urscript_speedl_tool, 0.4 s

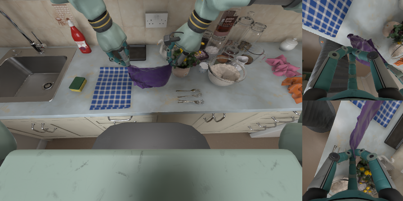R 89 316 361, -27 96 9, 1 -9 100, 0, tips 0 -3 146, 6 8 148, -6 3 149. L -102 316 361, 24 97 9, 40 -18 90, 0, tips 0 6 146, 10 -2 148, -4 -3 146. Base. Head 0 60. Camera 1486, 0 87 50, 100 0 0

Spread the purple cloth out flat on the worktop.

speedl(in_tool([-0.012, -0.107, 0.029, 0.14, -0.07, 0.01]), a=5) # right
rq_move(154) # right
set_thumb([0.000, 0.000, 0.000]) # right
set_index([0.000, 0.000, 0.000]) # right
set_middle([0.000, 0.000, 0.000]) # right
speedl(in_tool([-0.037, -0.100, 0.028, 0.13, -0.04, -0.01]), a=5) # left
rq_move(164) # left
set_thumb([0.000, 0.000, 0.000]) # left
set_index([0.000, 0.000, 0.000]) # left
set_middle([0.000, 0.000, 0.000]) # left
set_base([0.000, 0.000, 0.000])
set_head([0.00, 0.00])
